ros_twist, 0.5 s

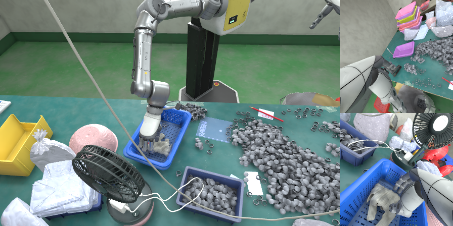R 408 -861 813, 0 0 -100, 43 -90 0, 41, tips 14 22 134, 25 79 135, 6 78 135, -12 78 132. L 621 -91 1122, 0 0 -100, -100 0 0, 104, tips 9 10 133, 25 -112 135, 6 -113 135, -11 -113 131. Camera 857 -1126 1559, -53 42 -73, 65 76 -3

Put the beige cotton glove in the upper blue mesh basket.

right_twist: {linear: {x: 0.001, y: 0.000, z: 0.059}, angular: {x: 0.00, y: 0.00, z: 0.00}}
right_gripper: {position: 0.040}
right_thumb: {thumb_x: 0.000, thumb_y: 0.007, thumb_z: 0.000}
right_index: {index_x: 0.001, index_y: -0.003, index_z: 0.000}
right_middle: {middle_x: 0.000, middle_y: -0.003, middle_z: 0.000}
right_ring: {ring_x: 0.000, ring_y: 0.000, ring_z: 0.000}
left_twist: {linear: {x: 0.000, y: 0.000, z: 0.000}, angular: {x: 0.00, y: 0.00, z: 0.00}}
left_gripper: {position: 0.104}
left_thumb: {thumb_x: 0.000, thumb_y: 0.000, thumb_z: 0.000}
left_index: {index_x: 0.000, index_y: 0.000, index_z: 0.000}
left_middle: {middle_x: 0.000, middle_y: 0.000, middle_z: 0.000}
left_ring: {ring_x: 0.000, ring_y: 0.000, ring_z: 0.000}
